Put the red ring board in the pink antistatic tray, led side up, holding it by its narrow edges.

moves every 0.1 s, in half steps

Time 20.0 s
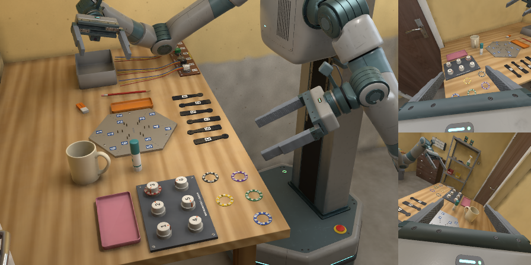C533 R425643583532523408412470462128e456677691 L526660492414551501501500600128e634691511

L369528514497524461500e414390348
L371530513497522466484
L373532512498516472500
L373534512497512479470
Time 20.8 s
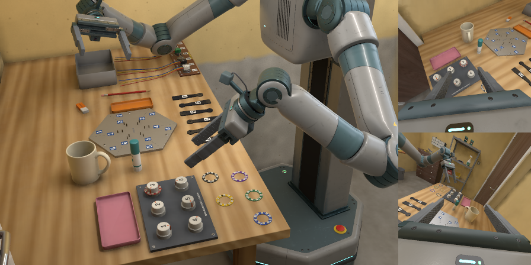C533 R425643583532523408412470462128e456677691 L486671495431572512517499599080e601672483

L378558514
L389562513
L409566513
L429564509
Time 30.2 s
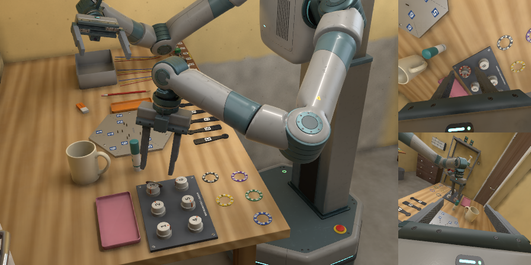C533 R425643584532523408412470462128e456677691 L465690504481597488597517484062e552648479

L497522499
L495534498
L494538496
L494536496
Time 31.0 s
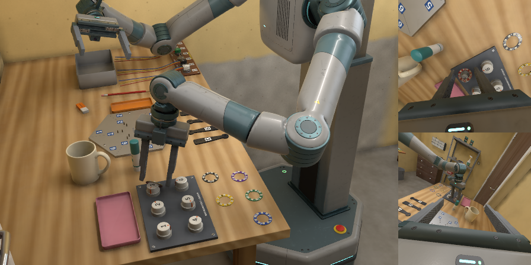C533 R425643584532523408412470462128e456677691 L463699503481598488597517484058e553651481

hold
hold
L503498501501500502494
L503500501
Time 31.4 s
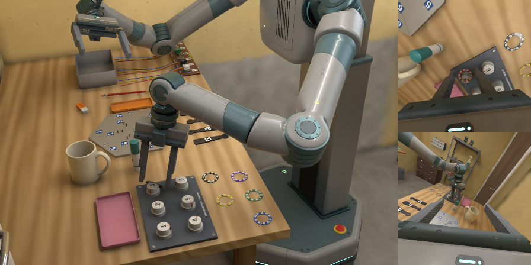C533 R425643584532523408412470462128e456677691 L463700503481598488597517484052e553652481

hold
hold
hold
L500498500498500501484
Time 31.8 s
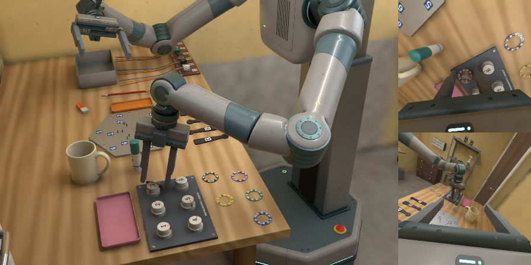C533 R425643584532523408412470462128e456677691 L463700503480597489597518484052e553652481

hold
hold
hold
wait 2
L503494505
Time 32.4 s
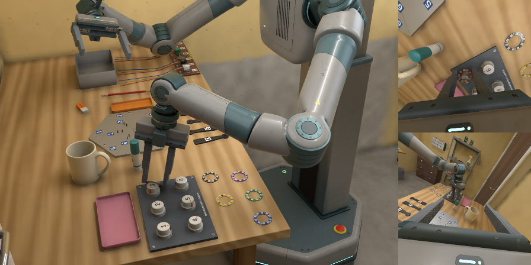C533 R425643584532523408412470462128e456677691 L463700503480597488597518484044e553652481

L503488507
L504480509
L505472511
L502462510
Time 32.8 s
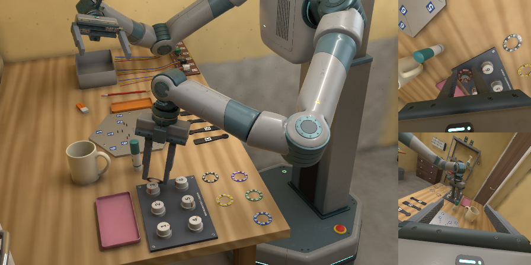C533 R425643584532523408412470462128e456677691 L463697504480597488597518484044e553651480

L502456508502500499500
L497452499504494500500
L491454491511488504500
L484462481519478507500
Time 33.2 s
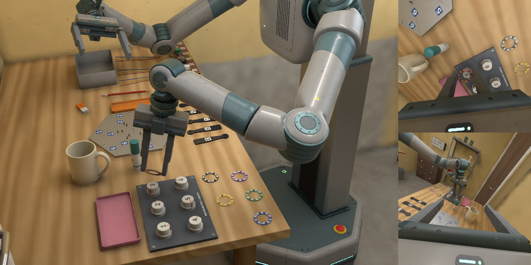C533 R425643584532523408412470462128e456677691 L462690504480597490597519488044e552648480

L478468473525472510500
L474476468529466510500
L473480466530464512500
L473486466530462512500
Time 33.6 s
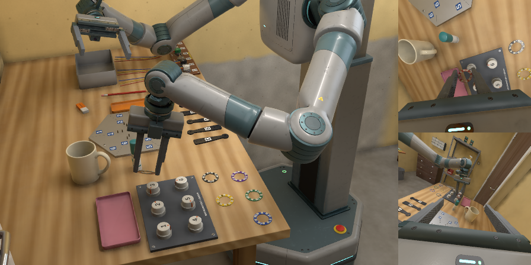C533 R425643584532523408412470462128e456677691 L457687498475597503596525512044e553648479

L473488466531462514500
L474492468531462514500
L476494467531462514500
L476494469531462514500
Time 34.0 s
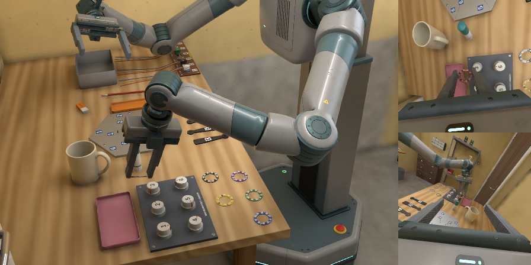C533 R425643584532523408412470462128e456677691 L453686493466593513589527536044e556650479

L477496471532462511500
L477498471532462511500
L476498469532462511500
L477502471531462514500
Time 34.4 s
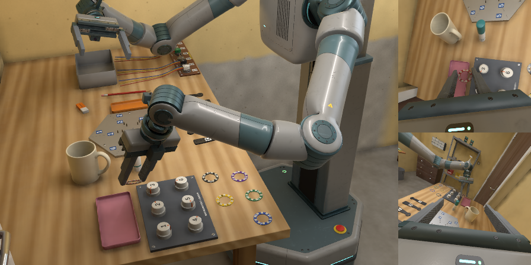C533 R425643584532523408412470462128e456677691 L450686489459589521580524555044e558652479

L478502468531462514500
L479504470531462514500e515532508
L478504468531462514500e511534510
L478510468530464512500
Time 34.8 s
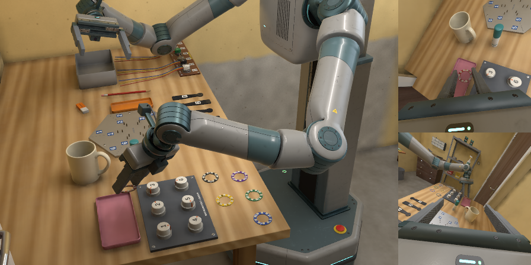C533 R425643584532523408412470462128e456677691 L446687484448582526565518574044e561656479

L478512468530462512500
L478516468530462512500
L480520467531462514500
L481524469530464512500
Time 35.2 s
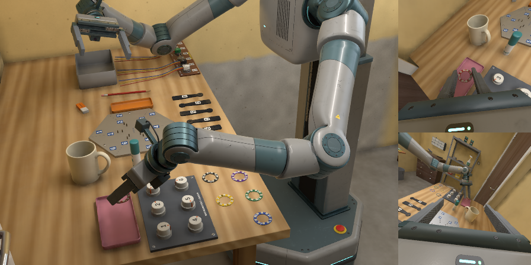C533 R425643584532523408412470462128e456677691 L443690478438573527548508587044e564661481

L483530475528468511500
L486530480520476508500
L491530486512486506500
L496520491
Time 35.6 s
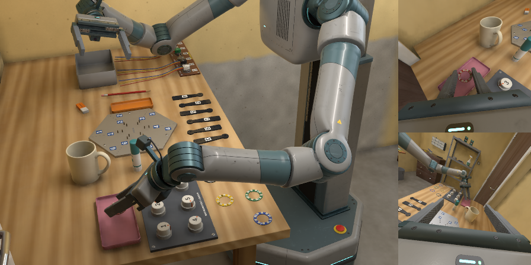C533 R425643584532523408412470462128e456677691 L440695475431568527537500593044e566666483

hold
L500502500500498500500
hold
hold
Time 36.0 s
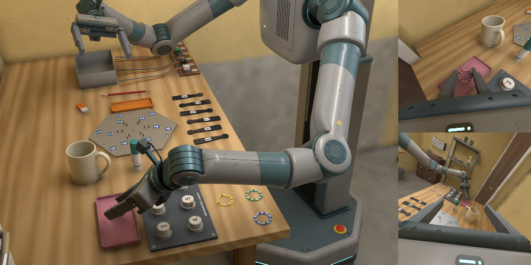C533 R425643584532523408412470462128e456677691 L440696475431567526536500593044e566667483

hold
L501506502
L500516500
L500524500
L500526500
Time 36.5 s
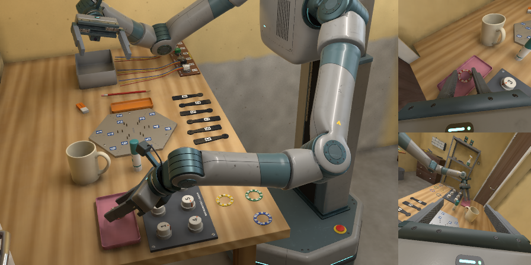C533 R425643584532523408412470462128e456677691 L440698474431567526536500593044e566667484

L500524500
L501518502
L501512502
hold
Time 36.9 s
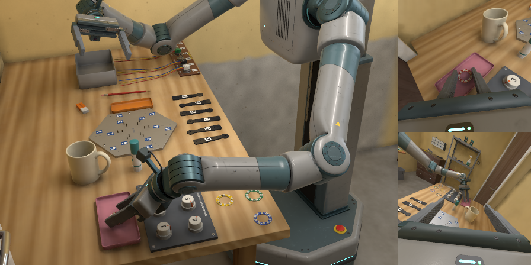C533 R425643584532523408412470462128e456677691 L440702474431567526536500593044e566669485

hold
hold
hold
L501498502500500500510
L501498502500500500508
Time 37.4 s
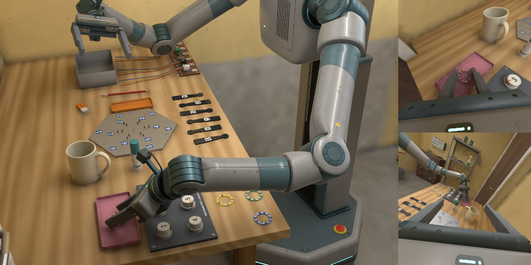C533 R425643584532523408412470462128e456677691 L440702474431568526536500593044e566669485

hold
hold
L501490502
L503480501
L504460500
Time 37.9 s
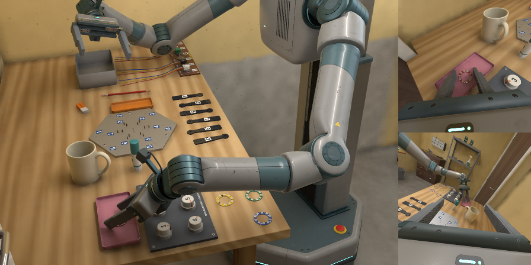C533 R425643584532523408412470462128e456677691 L440701474431568527536500593052e566669485

L511438499
L522416496
L539402488
L553400481
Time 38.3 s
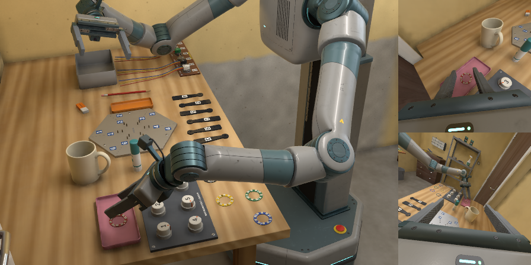C533 R425643584532523408412470462128e456677691 L442691473431568526535500594052e568664481

L559408481
L556424482
L545444487
L531464492
